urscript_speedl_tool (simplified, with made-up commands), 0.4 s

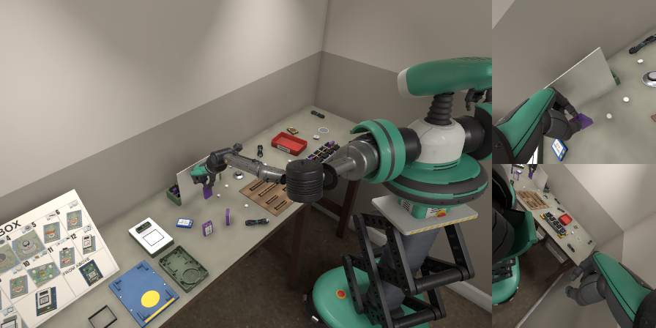R 864 642 1149, 0 100 1, -87 0 49, 3, tips 15 34 124, 16 60 125, 6 43 74, -10 40 66, -22 39 60. L -150 865 963, 0 100 0, 77 0 -64, 0, tips 15 -36 124, 16 -58 126, 7 -45 63, -10 -42 56, -22 -42 51. Base. Camera 964, 0 62 78, 100 0 0

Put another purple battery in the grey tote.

right: speedl(in_tool([0.000, 0.000, 0.000, 0.00, 0.00, 0.00]), a=5)
right: rq_move(247)
right: set_thumb([0.000, 0.000, 0.000])
right: set_index([0.000, 0.000, 0.000])
right: set_middle([0.000, 0.000, 0.000])
right: set_ring([0.000, 0.000, 0.000])
right: set_little([0.000, 0.000, 0.000])
left: speedl(in_tool([0.101, 0.041, -0.042, 0.00, 0.00, 0.43]), a=5)
left: rq_move(254)
left: set_thumb([0.000, 0.000, 0.000])
left: set_index([0.000, 0.000, 0.000])
left: set_middle([0.000, 0.000, 0.000])
left: set_ring([0.000, 0.000, 0.000])
left: set_little([0.000, 0.000, 0.000])
set_base([0.000, 0.000, 0.000])
